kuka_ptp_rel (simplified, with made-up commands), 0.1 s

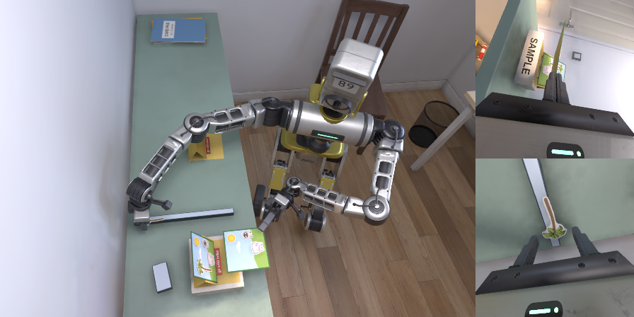R joints 102 58 -110 43 -83 84 -126, 499 -584 52, 3 -10 -99, 94 34 0, 67. L joints 79 -2 -108 103 -17 -83 14, 459 -167 100, 90 -43 0, 0 0 100, 0. Torso joints 304. Base. Camera 892 -221 1142, -55 -7 -83, -21 98 6

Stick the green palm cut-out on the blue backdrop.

R: PTP_REL {A1 -0.45, A2 0.02, A3 0.02, A4 0.10, A5 0.10, A6 -0.42, A7 -0.05}
L: PTP_REL {A1 0.01, A2 0.01, A3 0.00, A4 0.05, A5 -0.01, A6 -0.04, A7 -0.01}
L: GRIP(0.0)
